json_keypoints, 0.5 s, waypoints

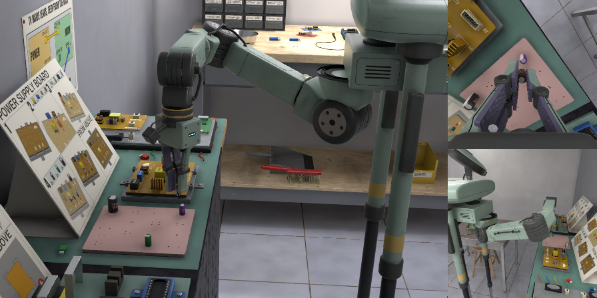R 575 229 84, -1 0 -100, -78 63 1, 10. Base. Camera 375 1487 669, 8 -93 -37, -100 -9 2
{"arm": {"points": [576.1, 229.2, 203.8, 587.2, 219.9, 83.7, 563.6, 238.9, 83.9]}, "base": [0.0, 0.0, 0.000]}

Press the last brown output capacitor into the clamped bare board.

{"arm": {"points": [584.3, 156.2, 213.1, 583.2, 146.5, 93.0, 583.8, 166.9, 93.1]}, "base": [0.1, 0.0, 0.000]}
